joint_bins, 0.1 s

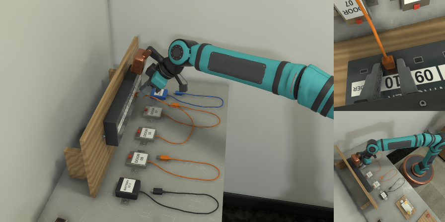R joints 47 14 84 25 49 -40, 706 -578 140, 61 -19 -77, 30 96 0, 26. Camera 754 387 849, -11 -76 -64, -99 12 2

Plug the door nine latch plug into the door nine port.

129 123 133 129 129 126 60
